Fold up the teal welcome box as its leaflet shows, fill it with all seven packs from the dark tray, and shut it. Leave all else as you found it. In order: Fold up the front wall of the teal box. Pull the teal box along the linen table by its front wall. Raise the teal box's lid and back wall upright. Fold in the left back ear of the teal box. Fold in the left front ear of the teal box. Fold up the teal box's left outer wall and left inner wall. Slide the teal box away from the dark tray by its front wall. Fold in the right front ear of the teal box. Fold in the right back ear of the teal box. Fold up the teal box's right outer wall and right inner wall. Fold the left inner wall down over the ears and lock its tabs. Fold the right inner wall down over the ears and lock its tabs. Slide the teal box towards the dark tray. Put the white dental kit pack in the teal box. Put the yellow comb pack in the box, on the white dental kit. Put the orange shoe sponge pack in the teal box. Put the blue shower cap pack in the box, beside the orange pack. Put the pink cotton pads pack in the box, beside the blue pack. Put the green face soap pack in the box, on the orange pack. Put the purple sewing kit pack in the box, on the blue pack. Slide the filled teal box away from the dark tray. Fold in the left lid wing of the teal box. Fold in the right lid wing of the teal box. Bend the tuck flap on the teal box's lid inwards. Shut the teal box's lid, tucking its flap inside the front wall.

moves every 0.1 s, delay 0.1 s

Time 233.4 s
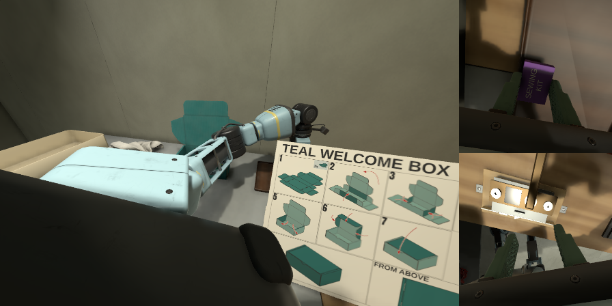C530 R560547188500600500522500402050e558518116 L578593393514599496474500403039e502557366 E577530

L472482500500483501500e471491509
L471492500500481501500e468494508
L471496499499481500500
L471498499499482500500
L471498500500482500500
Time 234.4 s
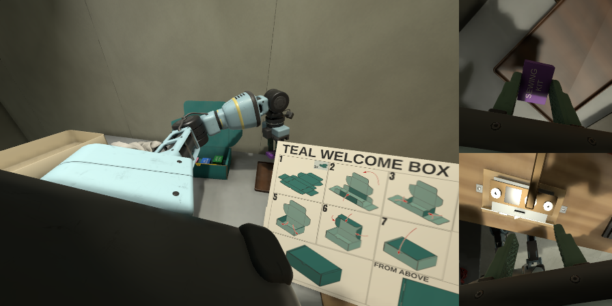C530 R560547188500600500522500402050e559518116 L546583393513599506542500409039e466549372 E577530

L472498499500481500500
L471498500500481500500
L470498500499482500500
L468498501499481500500e472493493
L466498502500481500500
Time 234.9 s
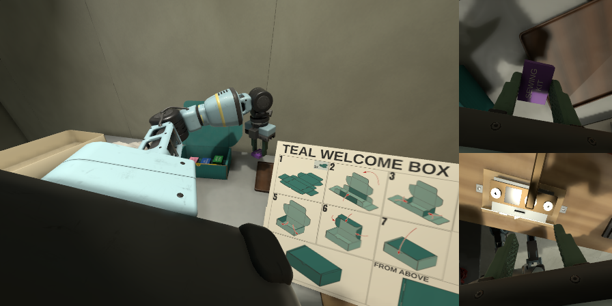C530 R560547188500600500522500402050e559518116 L530582392510599510571500430039e451544369 E577530

L462498504500482500500
L457499506500482501500
L453499509500482501500
L450500512500483500500
L448500514500485500500e465491478
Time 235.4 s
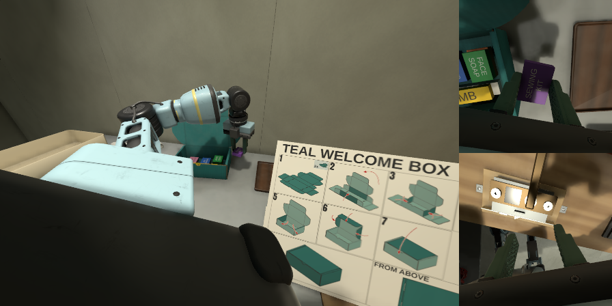C530 R560546188500600500522500402050e559518116 L510581395506599513590500456039e436539363 E577530

L447500515500486500500e468495478
L448500515500486500500e471496478
L450503515500487501500e476496480
L459513512500489501500e482499484
L471523509500492500500e486504488
